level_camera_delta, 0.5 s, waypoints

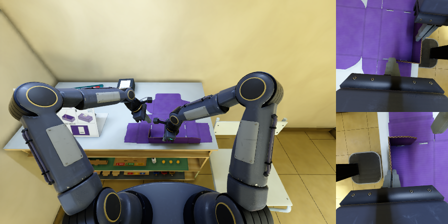R -19 679 363, -31 95 0, 0 0 100, 2. L -112 636 457, 40 92 0, 0 0 -100, 0. Base. Head 0 50. Camera 742, 0 77 64, 100 0 0

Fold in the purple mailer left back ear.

R506476500501500510498 L404520571501500485500 B500500500 E500499
